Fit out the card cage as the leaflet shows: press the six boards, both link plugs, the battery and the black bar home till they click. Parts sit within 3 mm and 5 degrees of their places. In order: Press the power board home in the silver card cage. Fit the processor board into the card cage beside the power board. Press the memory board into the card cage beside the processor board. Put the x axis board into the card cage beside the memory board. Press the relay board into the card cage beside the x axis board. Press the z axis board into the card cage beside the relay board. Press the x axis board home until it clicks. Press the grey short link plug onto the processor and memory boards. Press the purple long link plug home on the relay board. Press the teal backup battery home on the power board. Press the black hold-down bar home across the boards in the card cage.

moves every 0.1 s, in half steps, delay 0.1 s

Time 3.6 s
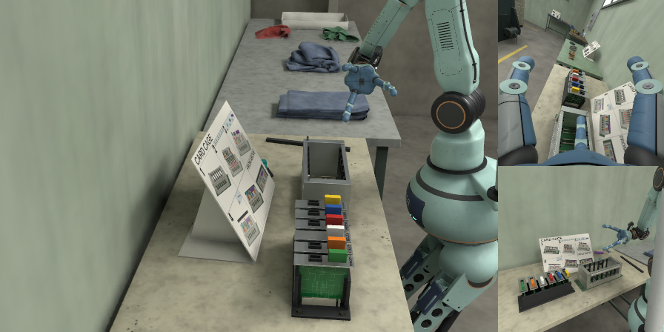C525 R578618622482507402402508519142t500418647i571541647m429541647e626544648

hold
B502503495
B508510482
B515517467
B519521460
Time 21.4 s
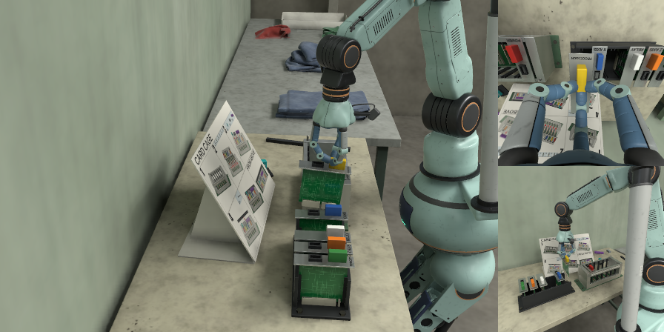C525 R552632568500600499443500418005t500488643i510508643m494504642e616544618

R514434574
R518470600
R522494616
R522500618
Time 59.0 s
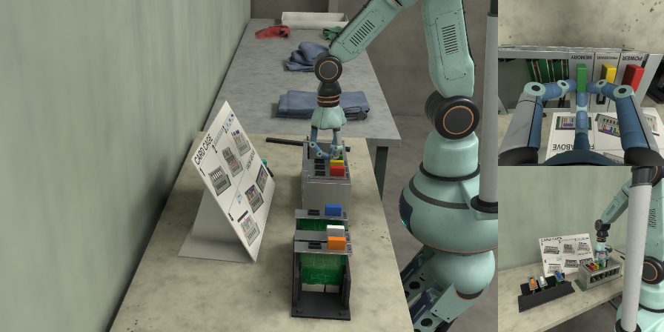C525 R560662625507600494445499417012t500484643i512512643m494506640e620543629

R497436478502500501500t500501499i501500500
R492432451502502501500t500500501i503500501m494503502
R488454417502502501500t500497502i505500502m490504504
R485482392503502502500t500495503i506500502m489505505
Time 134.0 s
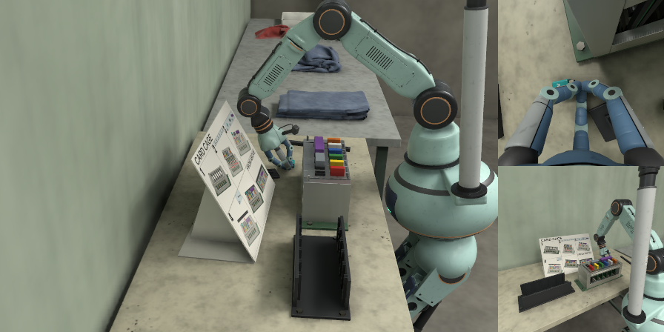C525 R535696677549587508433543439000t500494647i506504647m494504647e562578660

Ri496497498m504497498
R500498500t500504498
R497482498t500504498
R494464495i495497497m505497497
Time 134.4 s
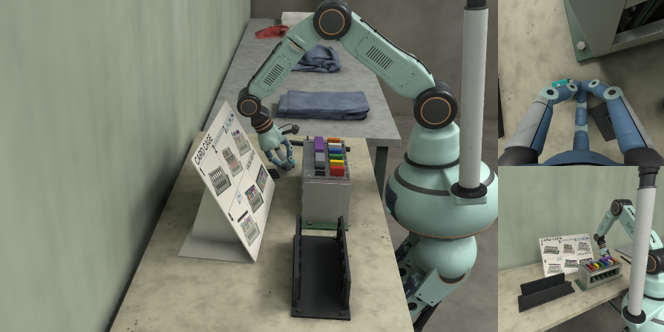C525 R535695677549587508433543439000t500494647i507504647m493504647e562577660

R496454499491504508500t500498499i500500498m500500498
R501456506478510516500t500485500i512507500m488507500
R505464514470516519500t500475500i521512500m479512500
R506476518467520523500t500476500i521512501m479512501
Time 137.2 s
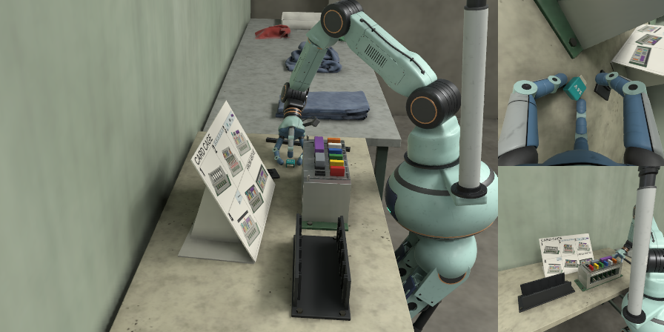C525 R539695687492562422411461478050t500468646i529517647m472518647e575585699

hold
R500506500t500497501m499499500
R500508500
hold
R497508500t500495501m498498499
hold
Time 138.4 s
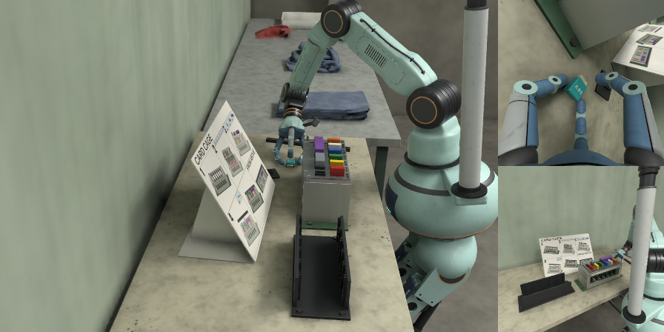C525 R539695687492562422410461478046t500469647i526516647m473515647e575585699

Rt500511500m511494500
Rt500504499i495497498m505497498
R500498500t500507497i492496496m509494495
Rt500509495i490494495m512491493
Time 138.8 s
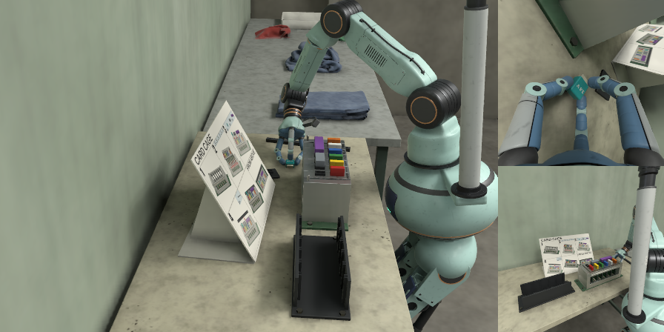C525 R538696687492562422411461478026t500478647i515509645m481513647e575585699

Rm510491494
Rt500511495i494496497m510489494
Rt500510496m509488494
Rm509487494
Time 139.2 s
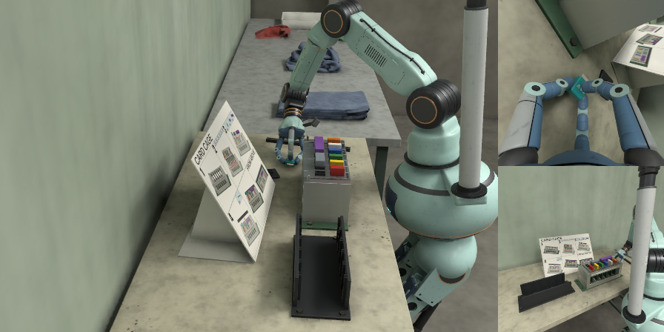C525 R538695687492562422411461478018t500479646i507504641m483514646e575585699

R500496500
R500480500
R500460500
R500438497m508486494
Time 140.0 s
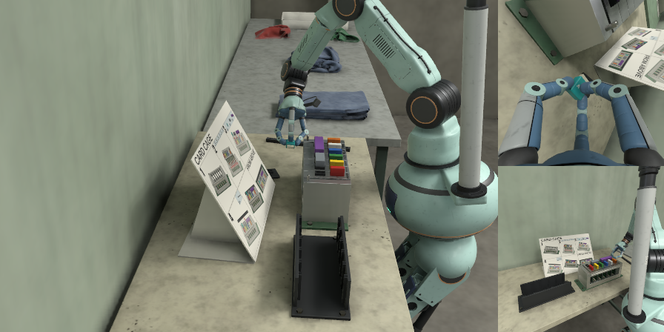C525 R537672681493573432410466473018t500479646i506503640m482513646e583566685

R488424435541502493500
R491430430542502495500
R492434428545502494500i500500501m508486495
R496442424545502494500
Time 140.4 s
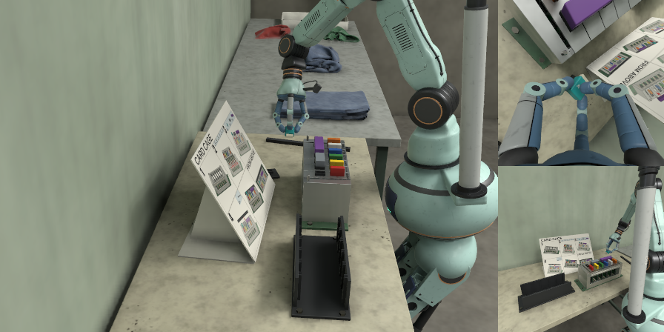C525 R535659668495590456408479467018t500479646i506503641m482513646e598549662

R501452420545502494500
R508464418542502495500
R513470414542504495500
R519480411542504495500
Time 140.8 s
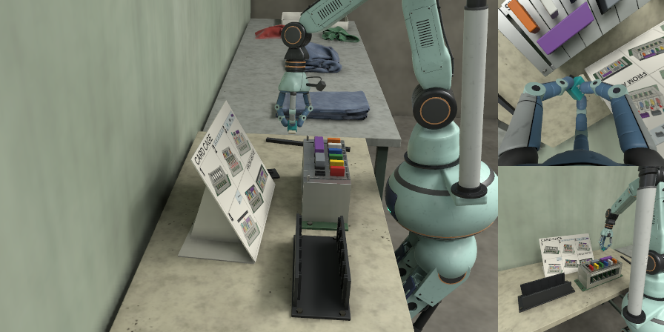C525 R538650649499600492407496464018t500479646i506503641m481512647e612543649

R522488406544502496500
R525496403544502496500
R528498402545504497500
R528500402545504497500
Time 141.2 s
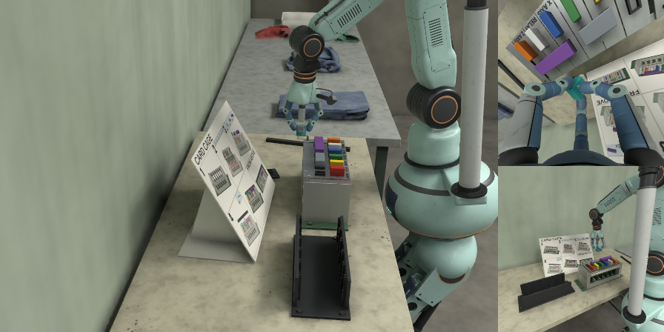C525 R543649629501597526406510467018t500479646i506503641m481512647e612543644

R528500402544504496500
R526502404544504496500
R527506407542504498500
R524518420535502497500
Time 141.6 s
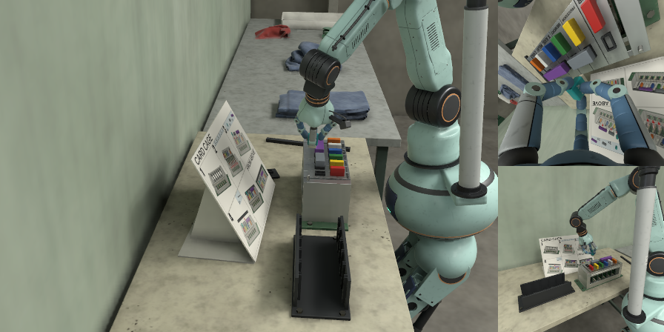C525 R549649611504585553406521474018t500479646i506503641m481512647e600549628

R517530445524502498500
R509538472513502500500
R503540490
R501524498
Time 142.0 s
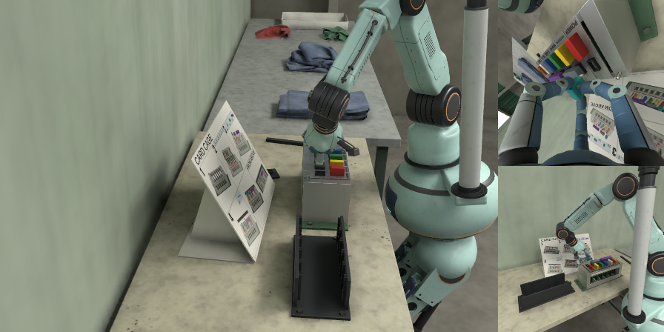C525 R551656603505578563406524477018t500479646i506503641m481512647e594555617

hold
hold
R500500500501500498500
hold
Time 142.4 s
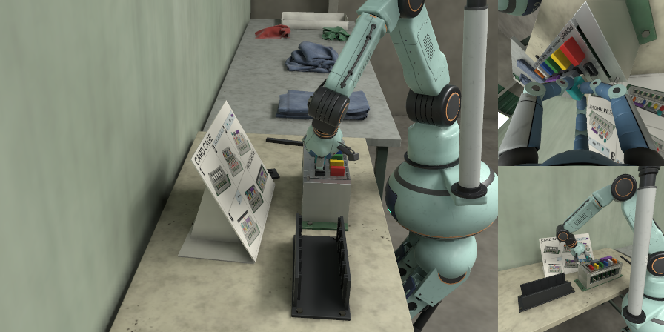C525 R551657603506578563406525477018t500479646i506503641m481512647e594556616

hold
R502508497497490498500
R506514492495482496500
R505516494497486498500
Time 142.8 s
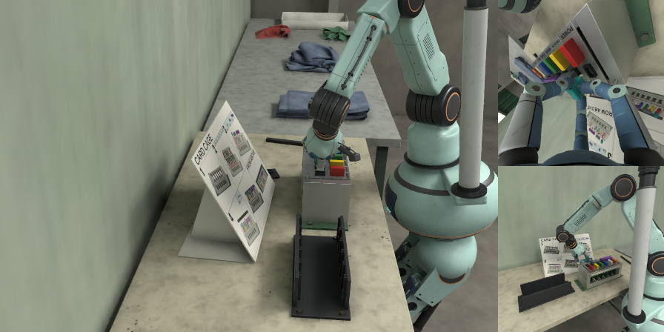C525 R552658602503579562408526471018t500479646i506503641m481512647e594556616

R500514497
R498510499t501510496m509486494
hold
R502500501
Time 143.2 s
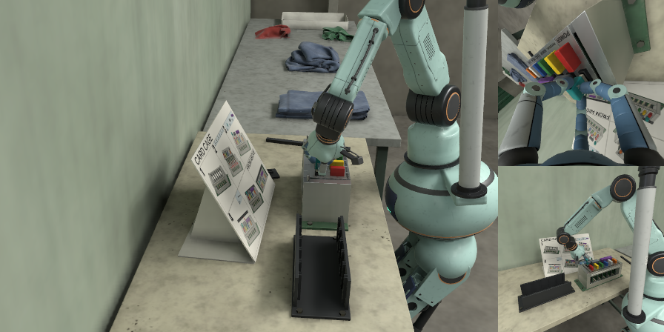C525 R552661602501579561409526468018t500479646i506503641m480512647e594556615

hold
hold
R500502500
R500506500501502498500
R500510500
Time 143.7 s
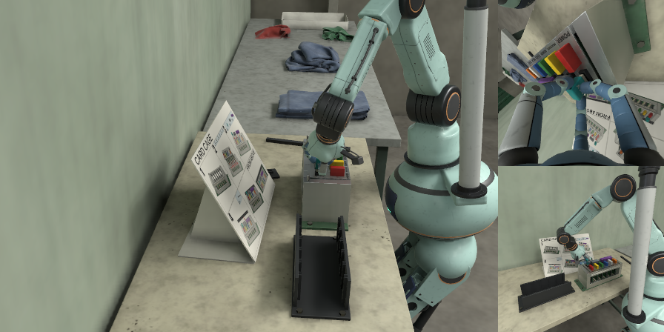C525 R552661602502579561409526469018t500479646i506503641m480512647e593556615

R500510500500500500500
R500512500
R500514500
R499512502
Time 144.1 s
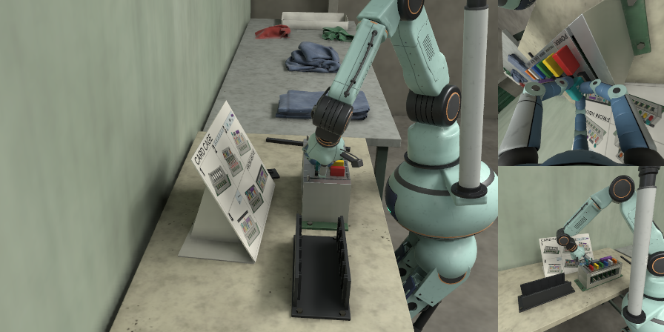C525 R552663602502578562409527469019t500478646i506503641m479510647e593557614

R499512502
hold
hold
R499510502498494493500t500517493i493496495m522490489
R497510500499490489500t500522489i487493490m528487483
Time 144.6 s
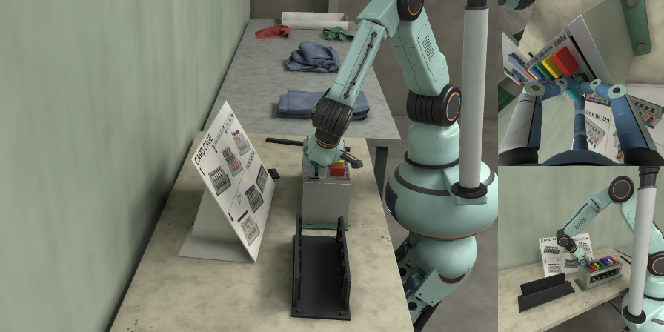C525 R552663602502578562409528469019t500478646i506503641m479510647e592557614

R497510500498492493500t500522489m528486483
Rt500521489m526482483
R499510502i490494493
R497514500
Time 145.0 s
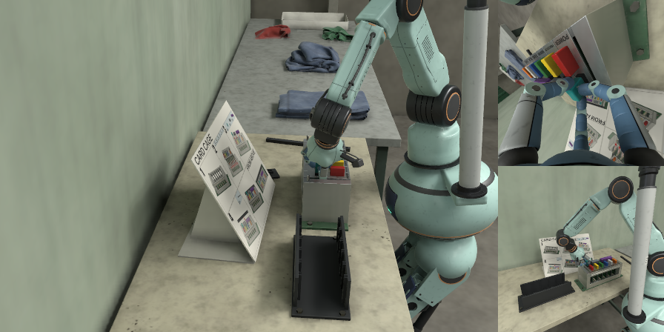C525 R552664602503579562412531465015t500480646i503502638m481512646e592558614

R497516500
R499518502498500499500m527484483
R499518502
hold
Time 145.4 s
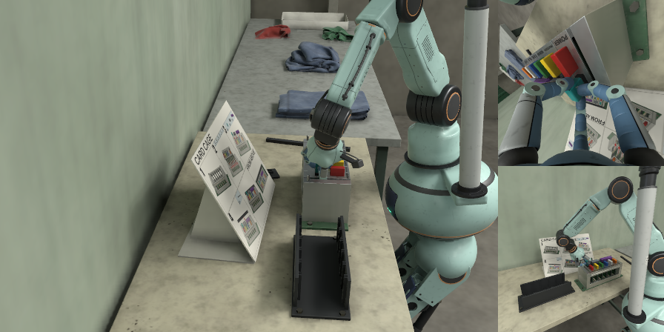C525 R552664602504579562412532465015t500479646i502501638m481511646e592558613

R499512502
R499508502
R499506502
hold
hold
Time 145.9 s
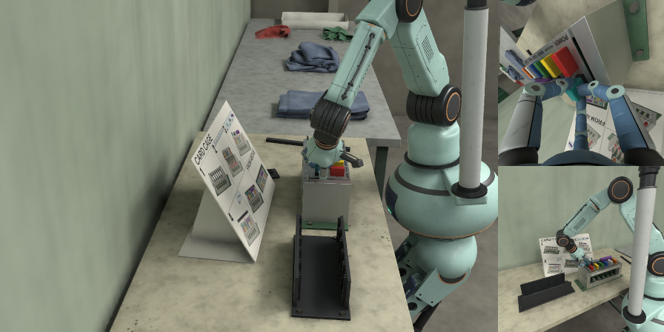C525 R552664602504579561412532465015t500479646i503501638m481512646e592558614

R499504502t500511495i495497497m514491493
R499502502t500499500i499500500m501500500
Rt500498500i502501500m498501500
Rt500496500i504502500m497502500
R500502500t500496500m497501500
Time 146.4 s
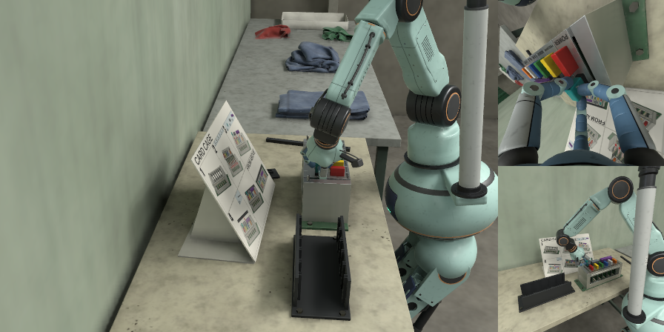C525 R552664602504579561412532465020t500477645i505502638m479513646e592558614

Ri503502501
R500500500t500496501m499500500
R502496501t500496501
R502486501t500496501m501500500
R500472500
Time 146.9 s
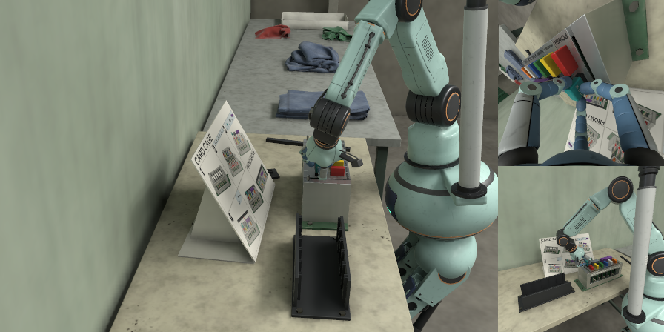C525 R552663602504579561412532464024t500474646i507503639m477514646e593557615

R500460500t500500501i507504503
R500452500i511507505m499500500
R500458500i513508505
R500468500i510506504
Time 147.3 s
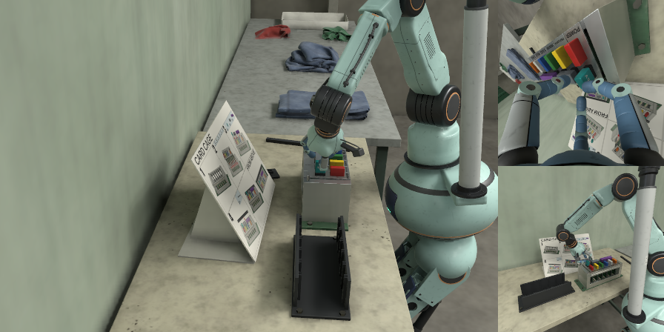C525 R552653602503579561412531464032t500473647i516509643m477514646e596554618

R500484500i507504503
hold
hold
R497482510498498499500
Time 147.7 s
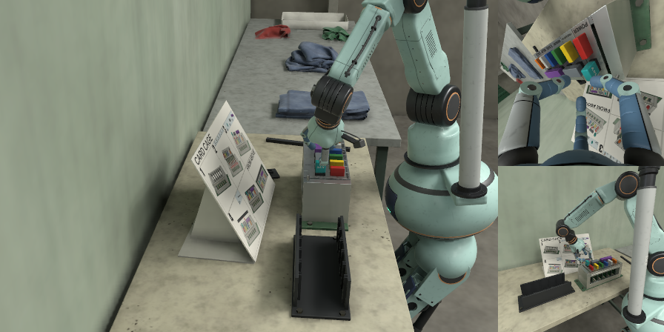C525 R552651602504579561412531464037t500473647i522513646m477514646e597553619

R495466526497496498500t500497500i503502500m498501500
R496468560491490493500
R496480593485486491500m498501500
R498492613482484491500
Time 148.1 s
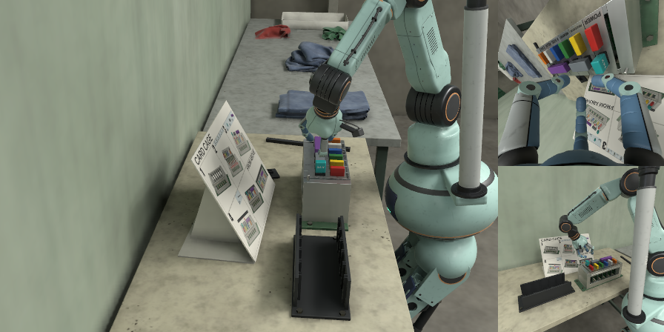C525 R551646611503582557415533458041t500471647i524514646m475515647e603548630

R501500622483482489500
R503506624485482491500
R502510621483482492500
R504514619483480492500
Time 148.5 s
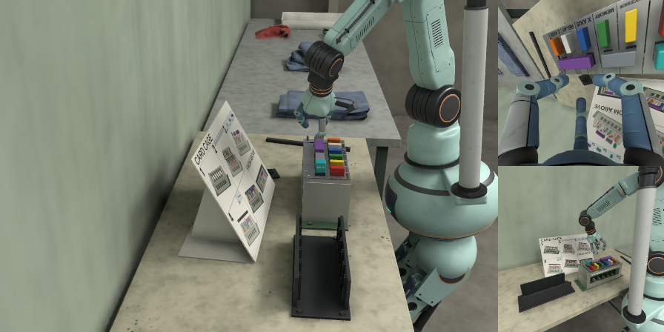C525 R551647641503590544425531441043t500470647i525515646m475515647e615543644

R505518621483480492500
R505524621482480494500
R505530618484480495500
R505538618484480495500
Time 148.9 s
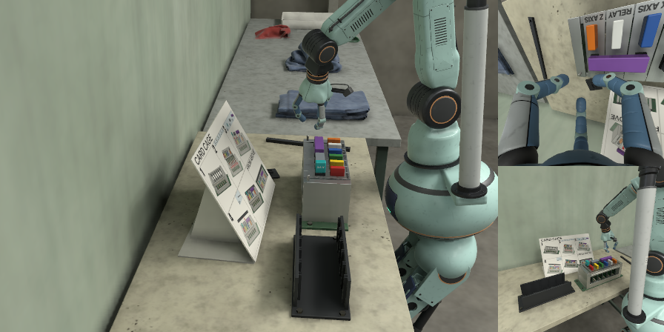C525 R552651663502594533435526428043t500470647i525515646m475515647e621541648

R506544616484480495500
R507550615484480495500
R507552612484480498500
R507554612484478498500
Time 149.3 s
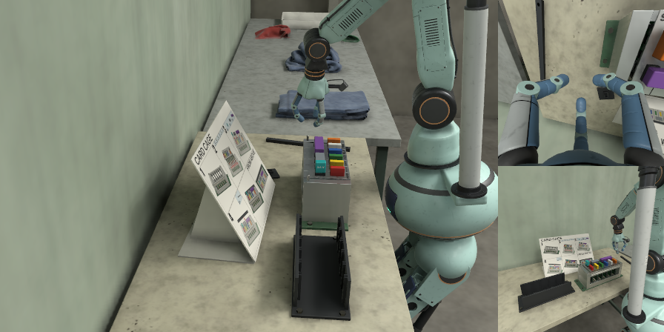C525 R553661687501598520448518417043t500470647i525515646m475515647e613543652

R507554615484478498500
R506556613484480498500
R507558609486480499500
R506560596487482500500
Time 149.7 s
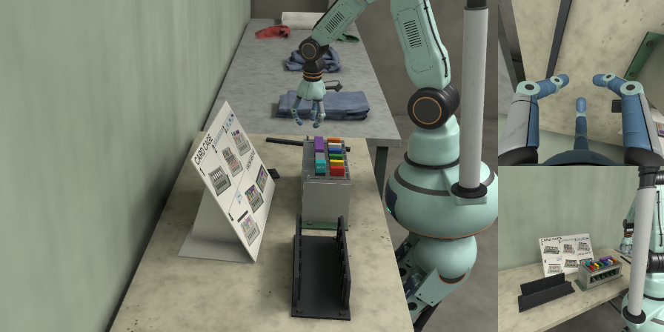C525 R555674714501600506464506407043t500470647i525515646m475515647e600550668

R505562582489486501500
R502558552494490501500
R502550524497494500500
R501528506
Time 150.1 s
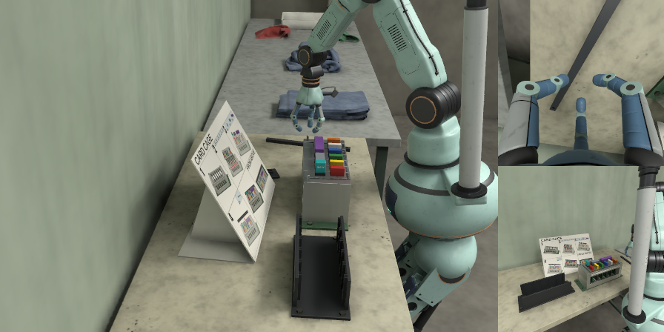C525 R556685726500600500471500404043t500470647i525515646m475515647e592558682

R500508500
hold
hold
R499514502
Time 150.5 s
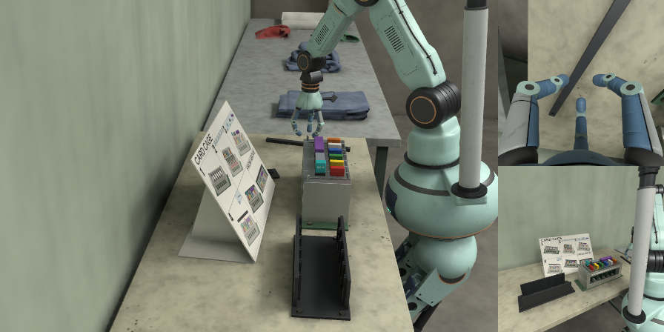C525 R556687726500600500472500404043t500470647i525515646m475515647e592559682

R498528503500502500500
R498530503
R499528502
R499526502
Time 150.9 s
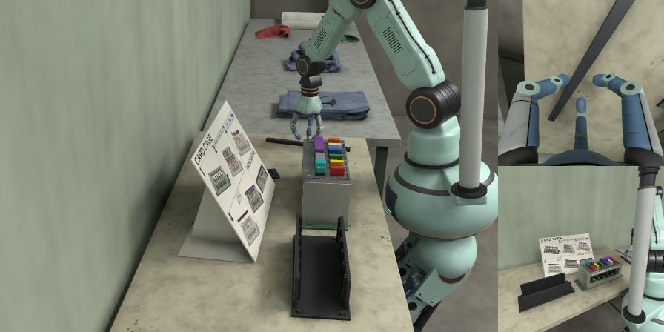C525 R556692727500600500471500404043t500470647i525515646m475515647e589562685

R500524500
R500524500
R500522500
R500514500
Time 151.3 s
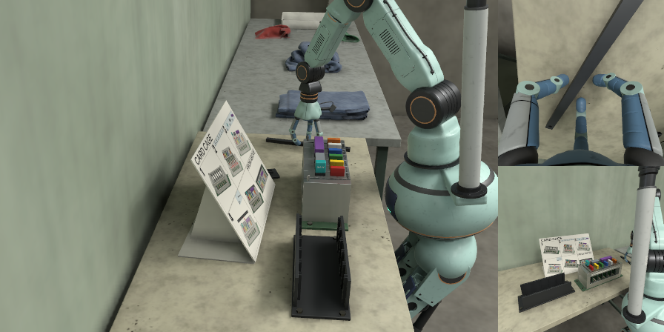C525 R556698727500600500471500404042t500471647i525515646m475515646e587565687

hold
hold
R500504500
R500502500t500505500i496498500m504497500
Rt500512500i491494500m509494500
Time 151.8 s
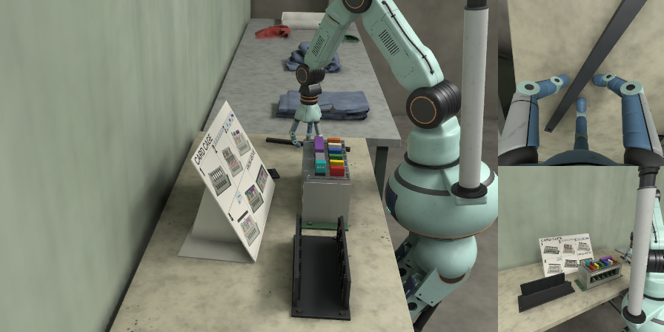C525 R556698727500600500471500404041t500471647i525514646m475515646e587565687

Ri491494500m509494500
Rt500511500i490494500m510494500
Rt500506497i492496496m508495496
Rt500521487i475485482m524485482
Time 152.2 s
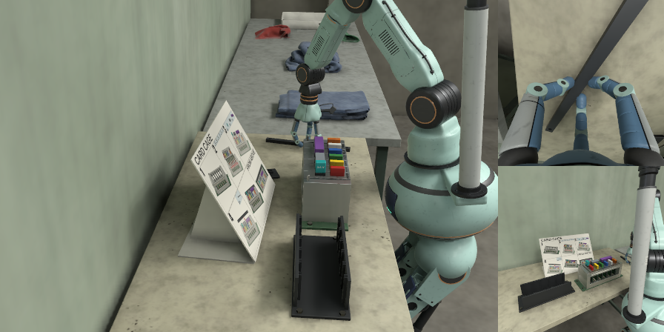C525 R556698727500600500471500404022t500480648i516510647m484511647e587564687

Rt500533475i464477464m536477464
Rt500535473i466477463m534477463
Rt500537473i472476469m529476469
Rt500536474i473476470m528476470
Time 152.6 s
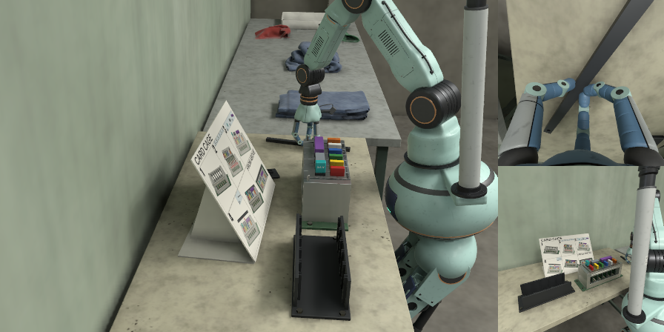C525 R556698727500600500471500404011t500483644i505510640m495510641e587565687

Rt500535475i472476469m529476468
hold
hold
R500478500
R501454496500502500500
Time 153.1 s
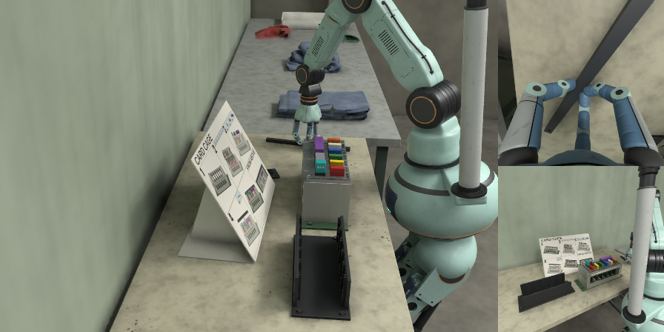C525 R556698727500600500471500404011t500483644i505510640m495510641e588564687

R500430474500512500500
R495418451500522500500
R491416430501530498500
R491424417500536497500
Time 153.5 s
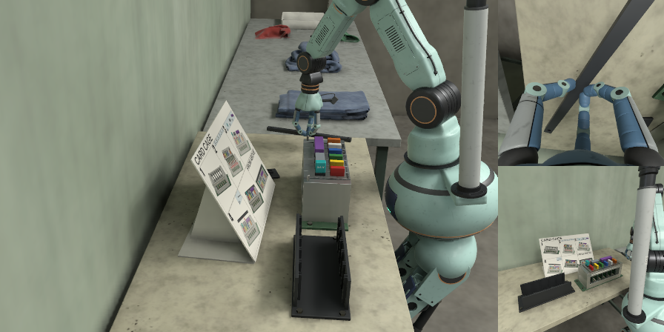C525 R555680718500600501457500410011t500483644i505510640m495510641e596554674

R492428413498538499500
R492426413500540500500
R492428413500540500500
R492428413498540499500
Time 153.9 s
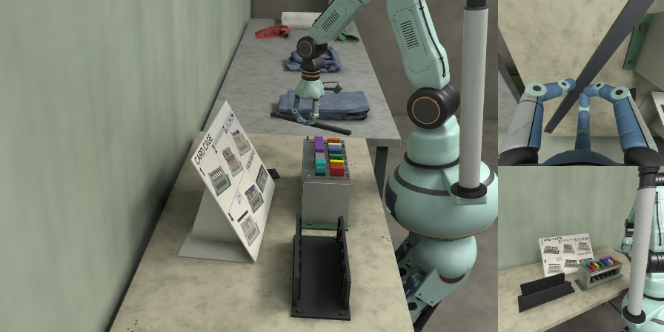C525 R553664699500600501433501426011t500483644i505510640m495510641e607545659

R492430413497540500500
R490434411497540500500
R489446410498538499500
R488458407498538499500
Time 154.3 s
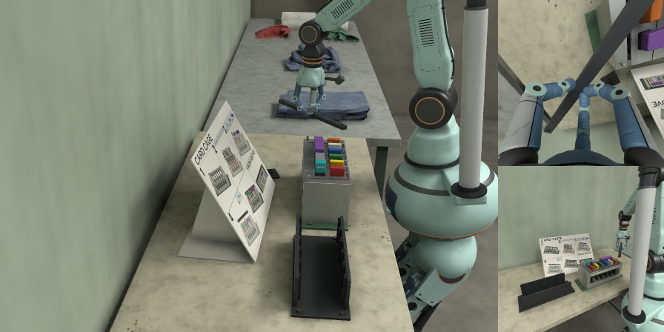C525 R551650679500600501414501449011t500483644i505510640m495510641e619542650

R486472403498540499500
R486484401498540499500
R487502396497540500500
R484514394499540502500
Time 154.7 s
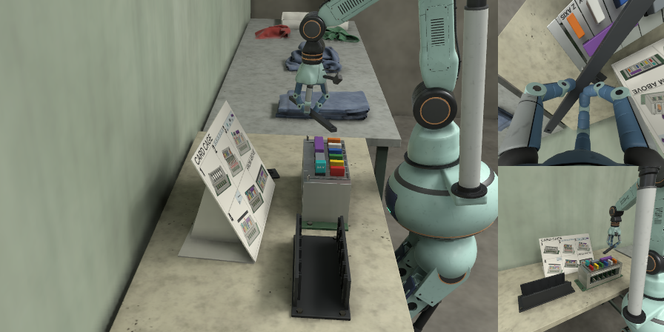C525 R549646661501600501404501473011t500483644i505510640m495510641e623541648

R485524392500538500500
R485530395498536499500
R486540413497530500500
R490546434497524500500
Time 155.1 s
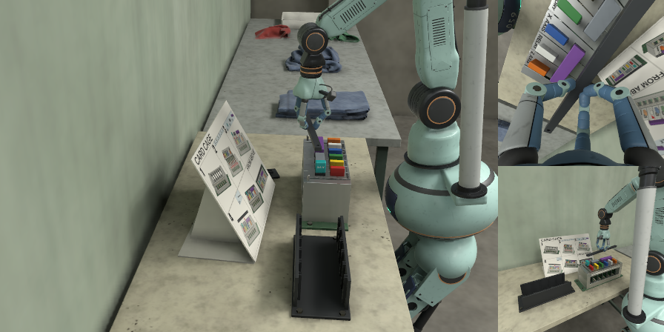C525 R546651638501600501400501500011t500483644i505510640m495510641e616542647

R495548464497514500500
R498544486
R500528497
hold
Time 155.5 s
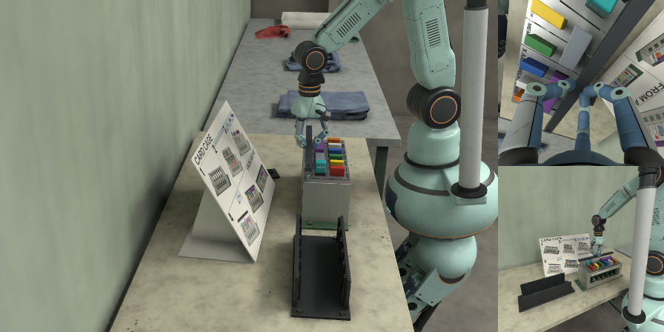C525 R545661632501600500400501509011t500483644i504510640m495510641e610544645

hold
hold
R500502500500498500500
R499506502
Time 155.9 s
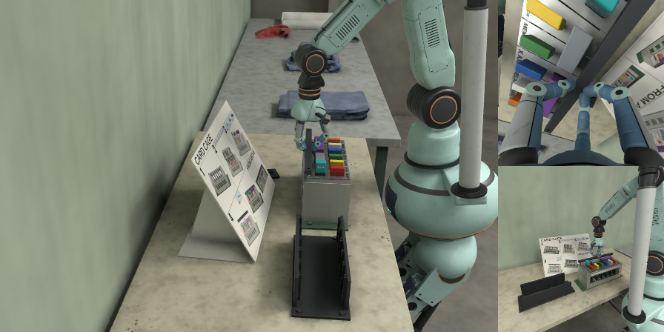C525 R545662632501600500400501508011t500483644i504510640m495510641e610544645

R499510502500498497500
R500510500
R500510500
R502510501
